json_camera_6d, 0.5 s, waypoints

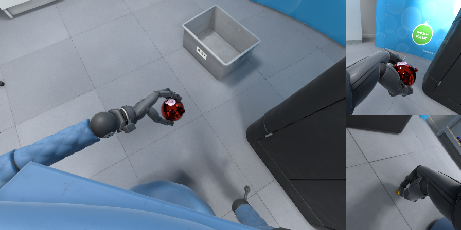R 338 479 829, -10 35 93, 80 59 -14, 0, tips 15 43 123, 24 52 124, 6 44 64, -13 42 57. L 0 -14 576, 80 31 51, -24 95 -20, 71, tips 17 -7 123, 28 -93 125, 6 -95 124, -16 -89 121. Head 15 69. Camera 969, 0 -36 -93
{"right": {"position": [0.338, 0.479, 0.829], "rotation": [0.597, -0.726, 0.342, 0.796, 0.590, -0.136], "gripper": 0.000, "thumb": [0.015, 0.043, 0.123], "index": [0.024, 0.052, 0.124], "middle": [0.006, 0.044, 0.064], "ring": [-0.013, 0.042, 0.057]}, "left": {"position": [0.000, -0.014, 0.576], "rotation": [0.550, -0.038, -0.835, -0.236, 0.951, -0.199], "gripper": 0.071, "thumb": [0.017, -0.007, 0.123], "index": [0.028, -0.093, 0.125], "middle": [0.006, -0.095, 0.124], "ring": [-0.016, -0.089, 0.121]}, "head": [0.260, 1.200]}

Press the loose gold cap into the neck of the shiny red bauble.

{"right": {"position": [0.337, 0.477, 0.823], "rotation": [0.597, -0.726, 0.343, 0.795, 0.591, -0.133], "gripper": 0.000, "thumb": [0.019, 0.051, 0.120], "index": [0.023, 0.044, 0.121], "middle": [0.006, 0.044, 0.063], "ring": [-0.013, 0.042, 0.056]}, "left": {"position": [0.000, -0.014, 0.575], "rotation": [0.550, -0.038, -0.835, -0.236, 0.951, -0.199], "gripper": 0.056, "thumb": [0.021, -0.044, 0.116], "index": [0.027, -0.068, 0.125], "middle": [0.004, -0.082, 0.124], "ring": [-0.017, -0.089, 0.121]}, "head": [0.258, 1.199]}
